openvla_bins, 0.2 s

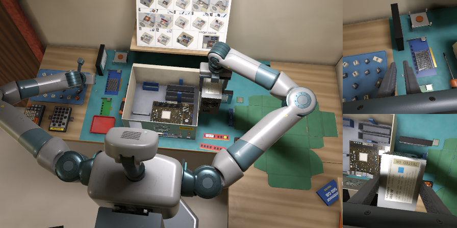R 181 -112 1450, 0 45 89, 99 9 -5, 86. L -421 -190 1697, 7 -14 99, 99 9 -6, 18. Base. Camera 2401, -1 -45 -89

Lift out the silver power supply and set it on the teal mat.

144 142 155 128 128 128 151 128 128 128 128 128 128 35 128 128 128
